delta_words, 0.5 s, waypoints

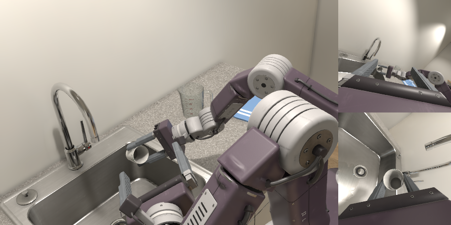R -182 775 923, -91 41 1, -40 -90 17, 54. L -87 507 569, -18 7 98, 90 -38 20, 110. Camera 874, -6 56 83, 99 10 0

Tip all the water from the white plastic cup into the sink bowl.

R right 5 down 1 near 1 tipnear 29 cw 16 tipright 10 close 3 L right 0 tipaway 0
